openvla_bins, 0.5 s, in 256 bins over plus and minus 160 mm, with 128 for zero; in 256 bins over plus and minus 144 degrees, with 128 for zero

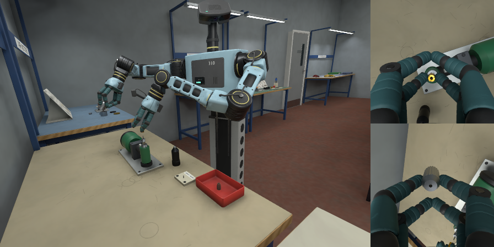R -378 -89 864, -38 92 -13, 52 33 79, 17, tips 18 -18 131, 19 15 130, -19 5 127, -19 -6 127. L -194 11 753, -50 86 8, -26 -24 93, 0, tips 19 5 130, 19 -8 130, -19 -13 132, -19 12 131. Base. Camera 399, -6 -96 -27

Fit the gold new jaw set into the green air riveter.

128 128 128 128 128 128 5 128 129 127 128 128 129 128 128 128 128 128 128 128 131 128 128 128 128 1 128 128 128 128 128 128 128 128 128 128 128 128 128 128 128
